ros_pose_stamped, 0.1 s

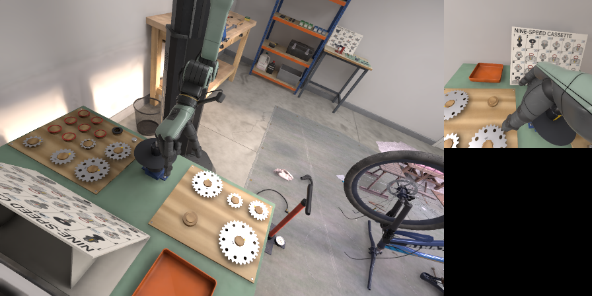R 538 -262 160, 44 16 -88, 35 -94 0, 71, tips 19 -7 149, 20 114 151, 8 52 90, -13 48 80. Base. Camera 900 -448 637, -56 48 -68, 43 87 26
pose: {position: {x: 0.5381, y: -0.2618, z: 0.1602}, orientation: {x: -0.955, y: -0.172, z: -0.240, w: 0.043}}
gripper: {position: 0.0713}
thumb: {thumb_x: 0.0194, thumb_y: -0.0071, thumb_z: 0.1488}
index: {index_x: 0.0199, index_y: 0.1141, index_z: 0.1515}
middle: {middle_x: 0.0079, middle_y: 0.0525, middle_z: 0.0896}
ring: {ring_x: -0.0135, ring_y: 0.0483, ring_z: 0.0799}
base: {forward: 0.0000, left: 0.0000, turn_left: 0.000}

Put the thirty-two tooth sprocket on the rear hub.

pose: {position: {x: 0.5800, y: -0.2394, z: 0.1461}, orientation: {x: -0.958, y: -0.151, z: -0.241, w: 0.038}}
gripper: {position: 0.0719}
thumb: {thumb_x: 0.0195, thumb_y: -0.0077, thumb_z: 0.1486}
index: {index_x: 0.0198, index_y: 0.1191, index_z: 0.1496}
middle: {middle_x: 0.0079, middle_y: 0.0525, middle_z: 0.0897}
ring: {ring_x: -0.0135, ring_y: 0.0483, ring_z: 0.0802}
base: {forward: 0.0001, left: 0.0000, turn_left: 0.000}
